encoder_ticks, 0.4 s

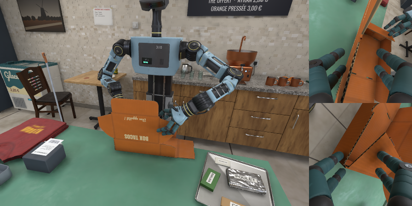R joints -15 41 -27 132 29 -57 -2, 359 -101 877, 42 46 -79, 56 56 62, 60, tips 18 -38 131, 19 38 132, -19 38 131, -19 -38 131. L joints 43 56 -56 96 111 -60 47, 472 137 963, 3 -77 -64, -88 -32 34, 56, tips 18 36 131, 19 -36 131, -19 -37 131, -19 36 131. Torso joints 773. Base. Camera 1094 264 1364, -88 -23 -41, -26 97 2
1878,2514,1738,3547,2379,1394,2026,60,18,-38,131,19,38,132,-19,38,131,-19,-38,131,2534,2686,1406,3138,3314,1365,2579,56,18,36,131,19,-36,131,-19,-37,131,-19,36,131,773,0,0,2048

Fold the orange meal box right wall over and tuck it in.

2048,2415,1639,3492,2339,1107,2066,58,18,-38,131,19,37,132,-19,38,131,-19,-37,131,2534,2686,1406,3139,3315,1361,2577,56,18,36,131,19,-36,131,-19,-35,131,-19,37,131,773,0,0,2048
